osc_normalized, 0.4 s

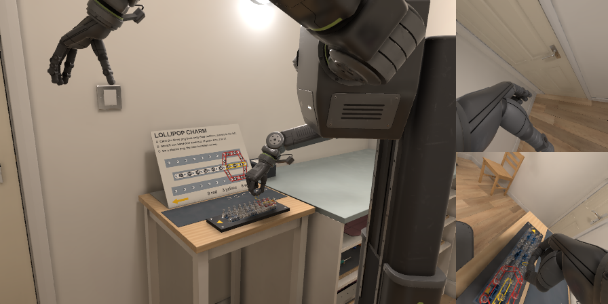R 213 -359 65, 0 0 -100, 77 63 0, 0, tips 15 35 92, 16 44 93, 5 38 53, -8 36 47, -18 35 42. L 568 71 461, 0 0 -100, -100 0 0, 81, tips 13 10 103, 18 -89 104, 3 -89 105, -11 -90 102, -24 -88 86. Base. Camera 238 682 466, 7 -97 -23, -100 -8 1

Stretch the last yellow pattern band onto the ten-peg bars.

[-0.021, 0.007, -0.080, -0.005, -0.004, 0.003, 0.99, 0.000, 0.000, 0.000, 0.000, 0.000, 0.000, 0.000, 0.000, 0.000, 0.000, 0.000, 0.000, 0.000, 0.000, 0.000, 0.000, 0.000, 0.000, 0.000, 0.000, 0.000, -1.00, 0.000, 0.000, 0.000, 0.000, 0.000, 0.000, 0.000, 0.000, 0.000, 0.000, 0.000, 0.000, 0.000, 0.000, 0.000, 0.000, 0.000, 0.000]
